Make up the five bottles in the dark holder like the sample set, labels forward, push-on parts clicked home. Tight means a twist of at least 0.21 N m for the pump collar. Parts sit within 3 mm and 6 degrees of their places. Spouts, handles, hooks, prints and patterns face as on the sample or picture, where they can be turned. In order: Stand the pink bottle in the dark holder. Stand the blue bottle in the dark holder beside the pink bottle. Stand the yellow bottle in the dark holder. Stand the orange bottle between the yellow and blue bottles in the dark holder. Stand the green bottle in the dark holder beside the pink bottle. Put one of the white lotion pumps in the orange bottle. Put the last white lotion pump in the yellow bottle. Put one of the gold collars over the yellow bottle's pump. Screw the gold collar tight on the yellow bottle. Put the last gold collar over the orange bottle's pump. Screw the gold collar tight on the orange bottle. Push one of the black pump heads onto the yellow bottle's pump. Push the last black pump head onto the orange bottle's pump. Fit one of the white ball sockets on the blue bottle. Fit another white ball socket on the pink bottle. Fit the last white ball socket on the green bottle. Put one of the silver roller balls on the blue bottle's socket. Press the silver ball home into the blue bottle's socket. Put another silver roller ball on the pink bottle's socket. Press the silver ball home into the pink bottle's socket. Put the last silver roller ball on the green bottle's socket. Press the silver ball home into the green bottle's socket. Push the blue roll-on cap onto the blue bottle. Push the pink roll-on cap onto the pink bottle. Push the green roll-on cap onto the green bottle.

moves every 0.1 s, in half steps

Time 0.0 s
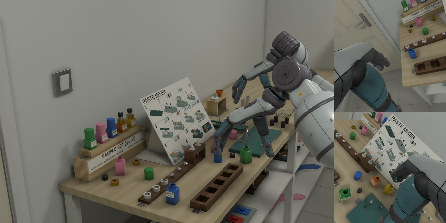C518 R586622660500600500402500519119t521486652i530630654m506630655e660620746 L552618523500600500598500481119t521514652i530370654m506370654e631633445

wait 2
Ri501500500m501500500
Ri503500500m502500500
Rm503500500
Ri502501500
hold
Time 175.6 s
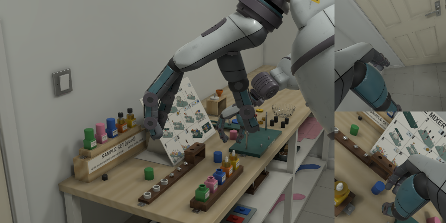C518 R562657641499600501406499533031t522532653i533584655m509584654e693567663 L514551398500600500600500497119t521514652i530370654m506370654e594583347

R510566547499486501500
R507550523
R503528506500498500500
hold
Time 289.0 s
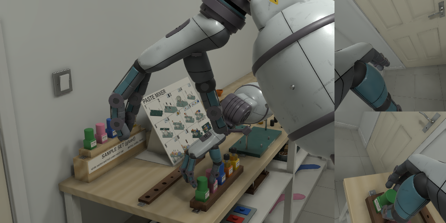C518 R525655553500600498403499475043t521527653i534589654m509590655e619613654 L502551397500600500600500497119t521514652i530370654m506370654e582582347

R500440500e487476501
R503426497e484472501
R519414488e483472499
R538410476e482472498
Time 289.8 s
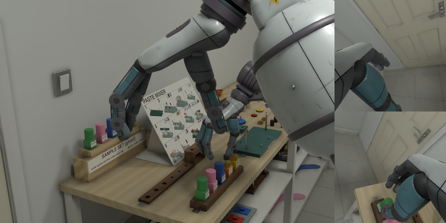C518 R539628545499600498403499475042t521527654i534589654m509589655e613605654 L502551397500600500600500497119t521514652i530370654m506370654e582583347

R519490488
hold
hold
hold
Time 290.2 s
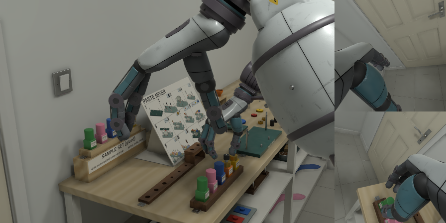C518 R540627545500600498403499475042t521527654i534589654m509589655e612604654 L502551397500600500600500497119t521514652i530370654m506370654e582583347

hold
hold
hold
hold
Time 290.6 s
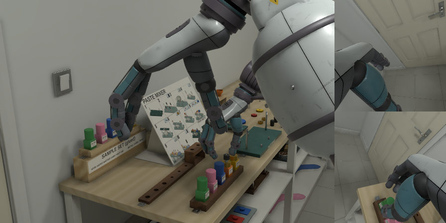C518 R540627544500600498403499475042t521527654i534589654m509589655e612604654 L502551397500600500600500497119t521514652i530370654m506370654e582583347

hold
hold
hold
hold
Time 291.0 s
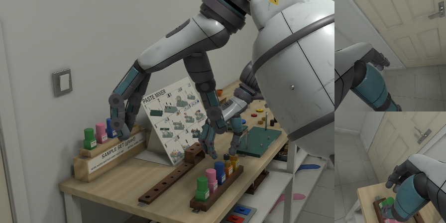C518 R540627544500600498403499475042t521527654i534589654m509589655e612604654 L502551397500600500600500497119t521514652i530370654m506370654e582583347

done
